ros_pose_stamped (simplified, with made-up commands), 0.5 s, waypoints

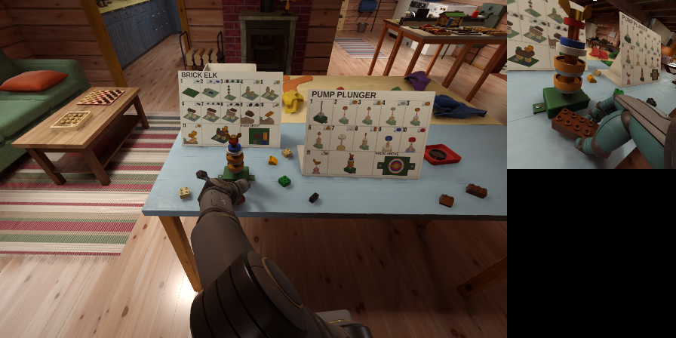R 507 170 809, 44 25 -86, 51 -86 1, 27, tips 13 18 104, 20 58 106, 6 58 105. Base. Head -5 42. Camera 23 152 1344, 74 -7 -67, -9 -100 0
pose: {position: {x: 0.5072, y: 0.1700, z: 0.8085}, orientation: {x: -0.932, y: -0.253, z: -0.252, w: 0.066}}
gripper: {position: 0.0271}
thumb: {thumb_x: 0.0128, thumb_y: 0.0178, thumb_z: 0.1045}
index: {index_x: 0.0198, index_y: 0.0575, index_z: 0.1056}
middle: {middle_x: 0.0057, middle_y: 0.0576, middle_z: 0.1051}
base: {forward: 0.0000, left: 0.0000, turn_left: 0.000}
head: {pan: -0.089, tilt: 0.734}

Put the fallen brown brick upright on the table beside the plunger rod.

pose: {position: {x: 0.5069, y: 0.1700, z: 0.7979}, orientation: {x: -0.932, y: -0.254, z: -0.252, w: 0.066}}
gripper: {position: 0.0125}
thumb: {thumb_x: 0.0148, thumb_y: 0.0298, thumb_z: 0.1025}
index: {index_x: 0.0191, index_y: 0.0524, index_z: 0.1044}
middle: {middle_x: 0.0054, middle_y: 0.0523, middle_z: 0.1033}
head: {pan: -0.088, tilt: 0.736}
